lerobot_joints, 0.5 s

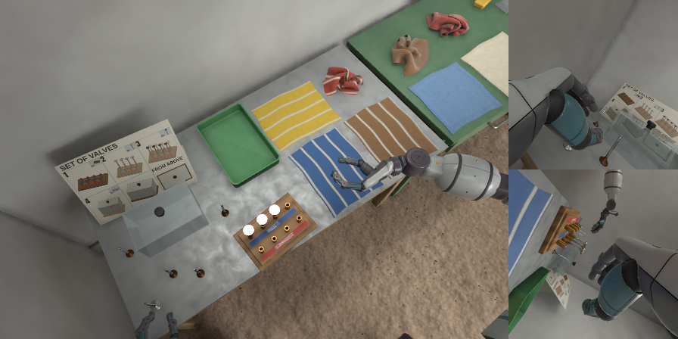R joints 91 69 -60 106 -14 31 2, 797 -222 174, 88 47 -1, -47 88 0, 41, tips 21 27 153, 30 88 155, 6 89 154. L joints 33 41 25 115 37 -36 72, 751 549 145, 84 -45 -31, -54 -78 -32, 34, tips 21 -31 153, 30 -85 155, 5 -85 154. Torso joints 293. Base. Camera 526 261 1268, 37 -20 -91, -58 -81 -6
{"right_j1.pos": 90.7, "right_j2.pos": 69.0, "right_j3.pos": -59.8, "right_j4.pos": 106.5, "right_j5.pos": -13.6, "right_j6.pos": 30.8, "right_j7.pos": 2.0, "right_grip.pos": 34, "right_thumb_x.pos": 21.2, "right_thumb_y.pos": 26.9, "right_thumb_z.pos": 153.0, "right_index_x.pos": 30.2, "right_index_y.pos": 88.0, "right_index_z.pos": 155.0, "right_middle_x.pos": 5.6, "right_middle_y.pos": 88.7, "right_middle_z.pos": 154.2, "left_j1.pos": 33.1, "left_j2.pos": 40.9, "left_j3.pos": 24.7, "left_j4.pos": 114.8, "left_j5.pos": 36.9, "left_j6.pos": -35.6, "left_j7.pos": 71.5, "left_grip.pos": 29, "left_thumb_x.pos": 21.0, "left_thumb_y.pos": -30.6, "left_thumb_z.pos": 152.9, "left_index_x.pos": 29.5, "left_index_y.pos": -85.0, "left_index_z.pos": 154.7, "left_middle_x.pos": 5.4, "left_middle_y.pos": -84.9, "left_middle_z.pos": 154.2, "t1.pos": 292.7, "forward.pos": 0.0, "left.pos": 0.0, "turn_left.pos": 0.0}

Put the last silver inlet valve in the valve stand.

{"right_j1.pos": 90.8, "right_j2.pos": 69.0, "right_j3.pos": -59.8, "right_j4.pos": 106.5, "right_j5.pos": -13.6, "right_j6.pos": 30.8, "right_j7.pos": 2.0, "right_grip.pos": 35, "right_thumb_x.pos": 21.1, "right_thumb_y.pos": 27.0, "right_thumb_z.pos": 153.0, "right_index_x.pos": 30.2, "right_index_y.pos": 88.0, "right_index_z.pos": 155.1, "right_middle_x.pos": 5.6, "right_middle_y.pos": 88.7, "right_middle_z.pos": 154.2, "left_j1.pos": 36.8, "left_j2.pos": 30.5, "left_j3.pos": 26.4, "left_j4.pos": 106.3, "left_j5.pos": 35.6, "left_j6.pos": -33.7, "left_j7.pos": 79.4, "left_grip.pos": 28, "left_thumb_x.pos": 21.6, "left_thumb_y.pos": -30.2, "left_thumb_z.pos": 152.9, "left_index_x.pos": 29.5, "left_index_y.pos": -85.4, "left_index_z.pos": 154.6, "left_middle_x.pos": 5.8, "left_middle_y.pos": -85.4, "left_middle_z.pos": 154.4, "t1.pos": 291.8, "forward.pos": 0.0, "left.pos": 0.0, "turn_left.pos": 0.0}
